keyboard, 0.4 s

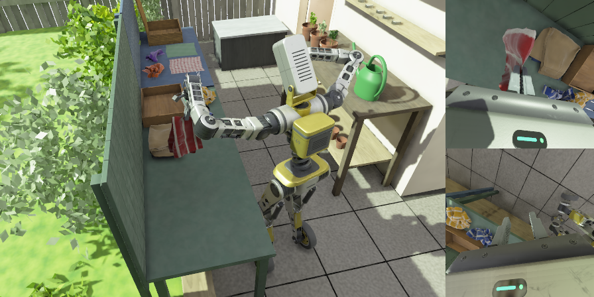R 382 977 1696, -13 97 23, 76 24 -60, 40. L -211 948 1312, -26 97 0, -39 -11 91, 4. Base. Camera 2112, -2 66 75, 100 3 0

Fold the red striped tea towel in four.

R> a3 L> d7 w37 e4 z3 B 0 0 3.9
